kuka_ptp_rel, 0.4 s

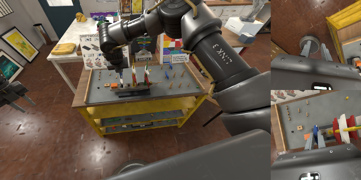R joints 111 -2 -122 82 -64 -3 1, 654 -59 1025, 47 -10 -88, -13 -99 5, 13. L joints 113 47 -126 87 -74 24 -11, 526 423 1001, -11 -9 -99, 67 -74 -1, 35. Torso joints 763. Base. Camera 125 -19 1455, 62 -16 -76, -26 -97 0

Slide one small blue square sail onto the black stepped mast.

R: PTP_REL {A1 -1.09, A2 -0.15, A3 -0.34, A4 -0.15, A5 0.41, A6 -0.95, A7 0.13}
R: GRIP(0.1)
